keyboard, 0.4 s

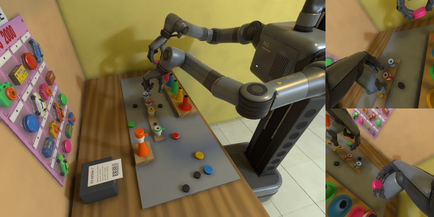R -47 439 940, -2 100 1, -92 -2 -38, 26, tips 17 24 123, 25 67 124, 6 66 124, -13 41 57. L -59 492 724, 0 100 0, 93 0 -37, 42, tips 17 -18 123, 26 -76 125, 6 -76 125, -13 -40 67. Base. Camera 626, -2 65 76, 100 3 0

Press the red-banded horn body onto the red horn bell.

R> d47 r25 w46 q6 x15 thumb 0 3 -1 index -1 -1 1 middle 0 -2 0 ring 0 1 -1 L> a30 f22 w5
